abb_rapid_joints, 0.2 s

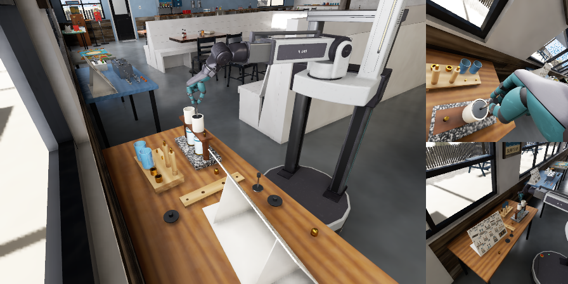R joints 25 94 80 -25 -63 40, 624 -329 304, -1 -3 -100, 50 -86 3, 8, tips 15 36 122, 24 59 122, 6 58 123, -8 29 64, -17 31 57. Torso joints 707. Base. Camera 1251 397 683, -60 -60 -53, -69 72 -4
MoveAbsJ [24.8,93.5,79.6,-24.5,-63.2,39.8], vmax, fine, tool0;
g_MoveTo 7.9;
Set_thumb [14.8,35.6,121.5];
Set_index [23.8,59.0,122.2];
Set_middle [5.6,58.1,122.6];
Set_ring [-7.8,28.8,64.4];
Set_little [-16.9,31.1,56.8];
Set_torso [706.6];
Set_base [0.0,0.0,0.0];

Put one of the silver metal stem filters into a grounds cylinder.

MoveAbsJ [24.8,90.8,78.8,-25.1,-60.8,41.0], vmax, fine, tool0;
g_MoveTo 0.0;
Set_thumb [14.4,46.5,117.6];
Set_index [23.3,56.1,121.2];
Set_middle [5.5,51.6,119.8];
Set_ring [-8.0,29.1,63.0];
Set_little [-16.3,31.1,57.6];
Set_base [-0.2,0.1,0.0];
